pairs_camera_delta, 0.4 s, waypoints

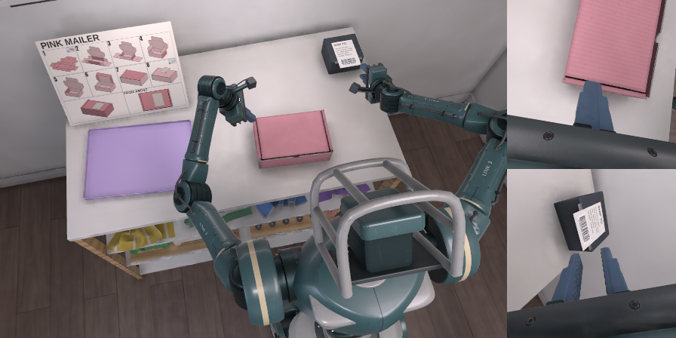R 360 -317 1322, -16 -58 80, -13 -79 -60, 25. L -7 -158 1261, 51 30 81, 12 90 -41, 0. Base. Camera 2032, -2 -41 -91

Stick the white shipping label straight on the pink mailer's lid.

R: position x=-15 y=-14 z=+76 rotation rx=+22.1 ry=-4.5 rz=+2.4 | L: position x=+0 y=+0 z=+0 rotation rx=-0.1 ry=+0.0 rz=+0.0 | base forward=+0 left=+0 turn_left=+0.0
